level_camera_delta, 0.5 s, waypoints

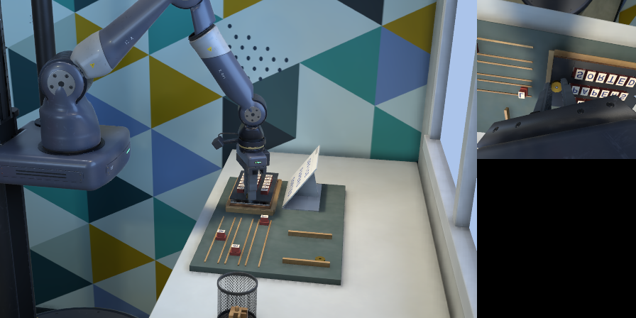R 41 723 1648, 0 100 0, -28 0 96, 20. Base. Camera 785, 1 36 93, 100 -2 0

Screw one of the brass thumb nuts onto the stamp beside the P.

R500501500500511500510 B500500500
